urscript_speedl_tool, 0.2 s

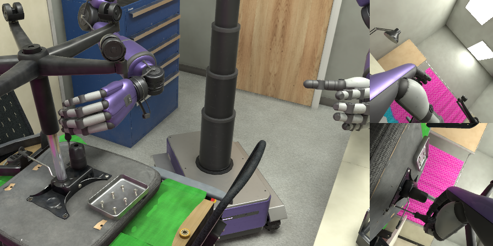R -365 701 1148, -97 19 -15, 13 -10 -99, 26, tips 26 55 217, 37 106 219, 7 110 219, -22 105 212, -48 107 191. L 424 525 1064, -99 -10 -11, -13 24 96, 168, tips 26 18 216, 37 -182 218, 7 -183 219, -22 -184 213, -49 -181 180. Camera 1605, 1 52 86, 100 -2 0

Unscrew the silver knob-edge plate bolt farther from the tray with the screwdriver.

speedl(in_tool([0.000, -0.007, 0.007, -0.72, 0.02, -0.14]), a=5) # right
rq_move(237) # right
set_thumb([0.000, 0.000, 0.000]) # right
set_index([0.000, 0.000, 0.000]) # right
set_middle([0.000, 0.000, 0.000]) # right
set_ring([0.000, 0.000, 0.000]) # right
set_little([0.000, 0.000, 0.000]) # right
speedl(in_tool([0.000, 0.000, 0.000, 0.00, 0.00, 0.00]), a=5) # left
rq_move(0) # left
set_thumb([0.000, 0.000, 0.000]) # left
set_index([0.000, 0.000, 0.000]) # left
set_middle([0.000, 0.000, 0.000]) # left
set_ring([0.000, 0.000, 0.000]) # left
set_little([0.000, 0.000, 0.000]) # left
